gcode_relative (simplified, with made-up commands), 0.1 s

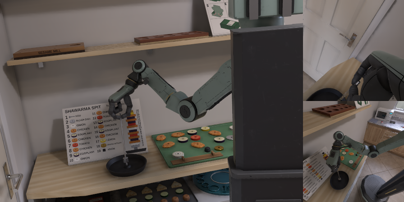R 366 575 1131, -16 1 -99, -45 89 8, 0, tips 22 45 129, 25 67 131, 8 54 76, -13 52 67. Base. Camera -1034 226 1617, 95 13 -28, 11 -99 -9

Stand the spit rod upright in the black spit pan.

G91 G1 X0.4 Y0.0 Z-0.9
